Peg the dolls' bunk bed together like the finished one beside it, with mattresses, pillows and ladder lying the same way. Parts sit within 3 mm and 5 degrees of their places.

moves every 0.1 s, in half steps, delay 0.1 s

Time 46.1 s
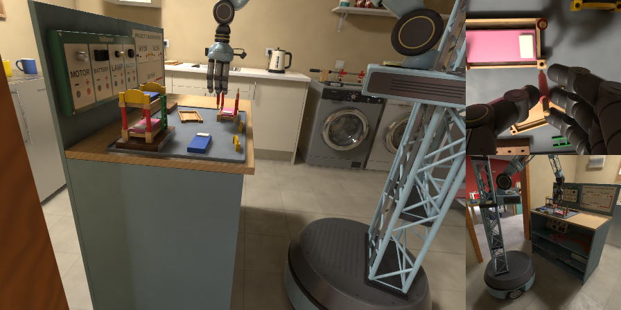C524 R490539520499600496489495401009t500484675i530513677m500517678r470513677e573389525

hold
hold
R500504503499500501500
R501506504497500503500
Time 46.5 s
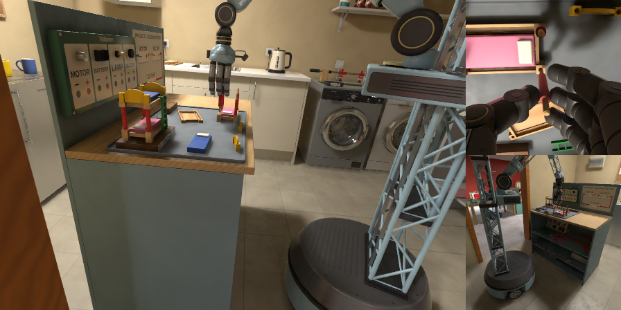C524 R491540520499600495489495401009t500484675i530513677m500517678r470513677e573389526

R501506504
R500508503
R500520500
R501530501
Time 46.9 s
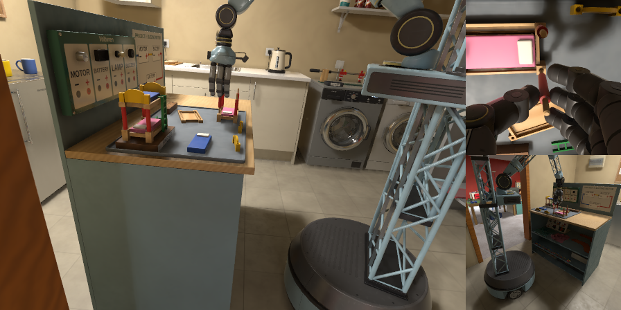C524 R491542521498600494489494401009t500484675i530513677m500517678r470513677e573390527

R501532501499500499500
R500526500
R500514500
hold
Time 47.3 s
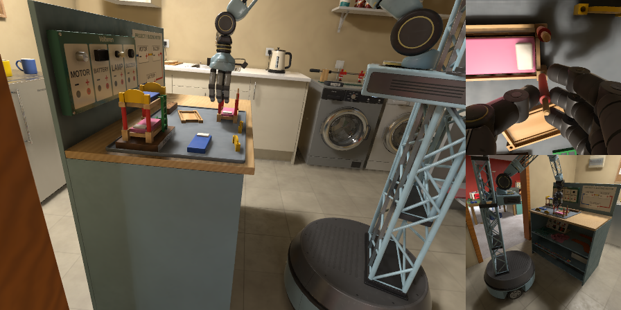C524 R491548521499600493489493401009t500484675i530513677m500516678r470513677e569394529

hold
hold
R500502500t500502499m500496499
Rt500501500m500499500
R500500500t500499500m500501500
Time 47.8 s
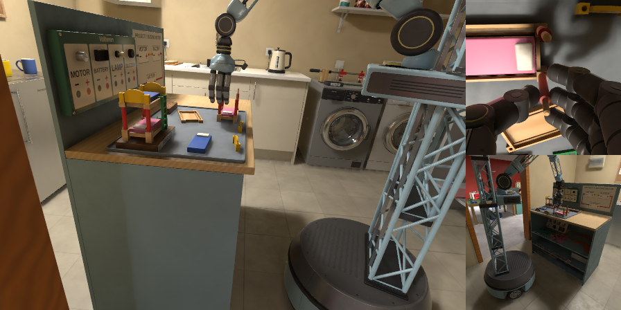C524 R491549521498600493489493401009t500484675i530513677m500517678r470513677e569394529

Ri500501500r500501500
R500498500t500499500i500502500m500501500r500502500
Rt500498500
R500496500t500496500i500504500m500503500r500504500
R500492500t500493500i500507500m500506499r500507500
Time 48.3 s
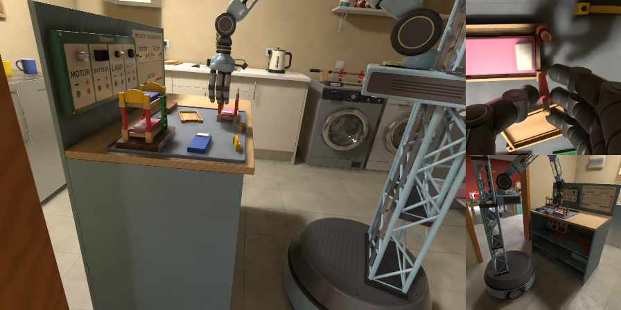C524 R491548521498600493489493401013t500482676i530515677m500518679r470515677e569394529

R500474500t500490500i500511500m500509499r500511500
R500456500500502500500t500488500i500512501m500510500r500512501
R493438502500508500500t500488500i500513501m500511500r500512501
R484436502501518499500t500488500i500512500m500511500r500512500
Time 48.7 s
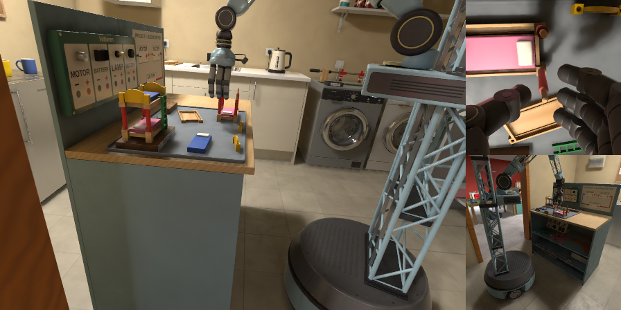C524 R491541521498600493487493401034t500471676i530527678m500528678r470527678e572391528

R465462502501534499500t500488500i500512500m500512500r500512500
R449496504501550499500t500488500i500512500m500512500r500512500
R442520505503556497500t500488500i500512500m500512500r500512500
R444530507503556497500t500487500i500512500m500511500r500512500
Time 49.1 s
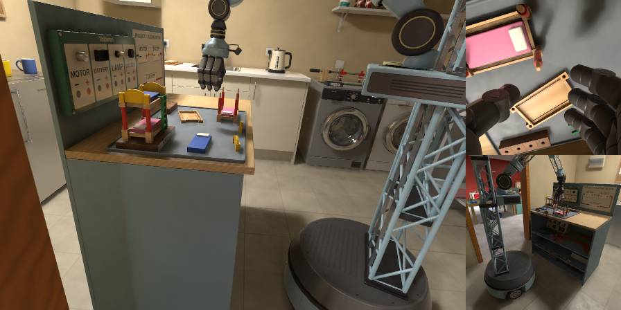C524 R482536521498600495459494409062t500458676i530541678m500542678r470541678e571389523

R445532505504556499500t500487500i500511500m500511500r500512500
R445534505504556499500t500487500i500511500m500511500r500511500
R445536505503554500500t500488500i500511500m500512500r500511500
R445538505503554500500t500488500i500512500m500512500r500511500
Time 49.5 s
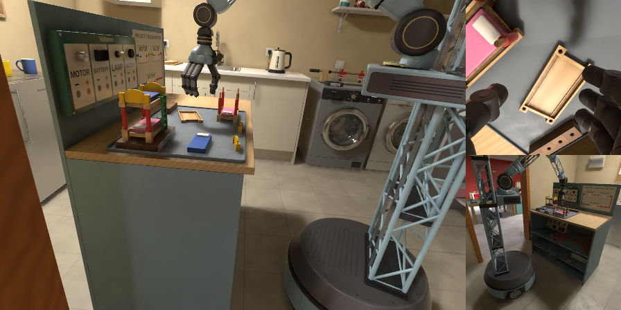C524 R470543523499600498425498434090t500443676i530555678m500556678r470555678e560397516

R449542506503552500500t500488500i500512500m500511500r500512500
R455544504503546500500t500487500i500511500m500511500r500512500
R467542502501532499500t500486500i500511500m500511500r500511500
R482534502501518499500t500488500i500511500m500511500r500511500
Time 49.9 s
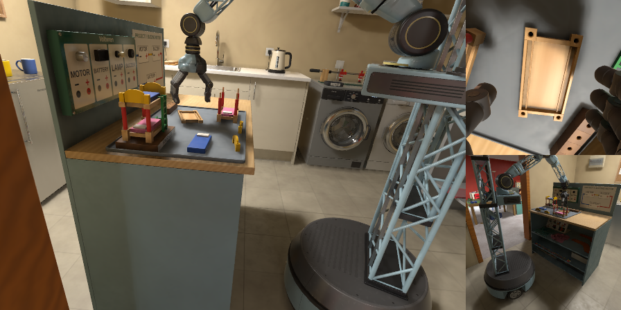C524 R459553524500600499405500468122t500427676i530571678m500572678r470572678e547411510

R492518500501508501500t500490500
R497504500
Rt500498500
hold
